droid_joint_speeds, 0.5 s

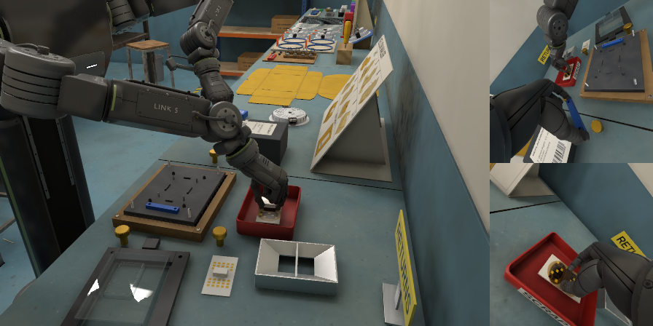R joints 85 13 -109 65 65 -42 51, 657 -12 32, 0 0 -100, 95 32 0, 10, tips 12 23 104, 13 55 105, 6 38 53, -8 36 47, -18 35 43. L joints 116 52 -130 134 51 -44 68, 436 129 117, 0 0 -100, -86 51 0, 43, tips 13 -1 104, 12 -76 106, 6 -38 53, -8 -36 47, -18 -35 43. Torso joints 661. Base. Camera 929 -600 473, -43 77 -47, 87 49 -1

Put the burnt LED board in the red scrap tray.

[-0.03, -0.01, 0.00, -0.04, -0.01, 0.02, -0.01, 1.00, -0.001, -0.009, 0.003, -0.002, 0.011, 0.004, 0.000, 0.000, 0.000, 0.000, 0.000, 0.000, 0.000, 0.000, 0.000, 0.00, 0.00, 0.00, 0.00, 0.00, 0.00, 0.00, 0.65, 0.000, 0.000, 0.000, 0.000, 0.000, 0.000, 0.000, 0.000, 0.000, 0.000, 0.000, 0.000, 0.000, 0.000, 0.000, 0.000, 0.000, 0.000, 0.000]
